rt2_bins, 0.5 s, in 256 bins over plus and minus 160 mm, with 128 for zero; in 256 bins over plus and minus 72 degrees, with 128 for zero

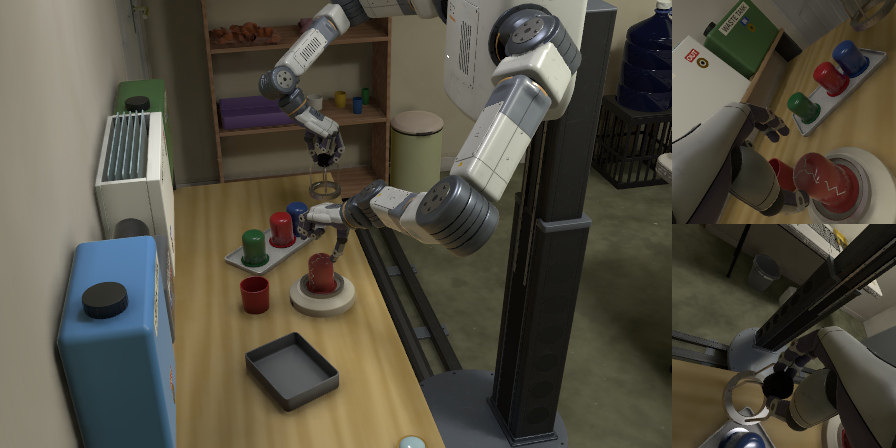R 351 -307 952, 0 0 -100, -94 34 0, 25, tips 15 26 124, 24 66 125, 6 65 125, -10 43 56, -22 42 51. L 422 14 902, 28 -16 -95, -52 80 -29, 69, tips 15 -5 124, 24 -89 125, 6 -89 126, -10 -40 66, -22 -39 60. Base. Camera 649 1356 1754, -16 -85 -51, -98 20 -2

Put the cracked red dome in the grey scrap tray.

0 128 128 128 128 128 128 228 128 128 128 128 128 128 128 128 128 128 128 128 128 128 128 129 128 90 128 128 128 91 128 124 128 128 133 128 128 132 128 128 128 128 128 128 128 128 128 128
